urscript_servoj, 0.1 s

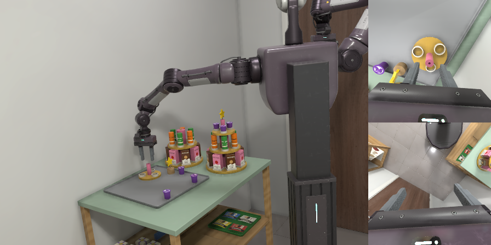R joints -5 144 36 117 -78 57 144, 375 -237 522, 0 0 -100, 0 100 0, 110. L joints 85 76 -126 49 -56 24 49, 349 699 106, 0 0 -100, 38 92 0, 46. Torso joints 838. Base. Camera -1534 467 730, 97 1 -23, -1 -99 -10
servoj([-0.0873, 2.5085, 0.6348, 2.0338, -1.3641, 1.0031, 2.5169]) # right
rq_move(0) # right
servoj([1.4875, 1.3275, -2.1924, 0.8602, -0.9799, 0.4160, 0.8472]) # left
rq_move(148) # left
set_torso([0.838])
set_base([0.000, 0.000, 0.0000])

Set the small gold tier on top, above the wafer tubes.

servoj([-0.0884, 2.5097, 0.6352, 2.0329, -1.3637, 1.0033, 2.5170]) # right
servoj([1.4011, 1.2900, -2.1852, 0.8241, -0.9085, 0.4549, 0.8882]) # left
set_base([0.000, 0.000, 0.0005])
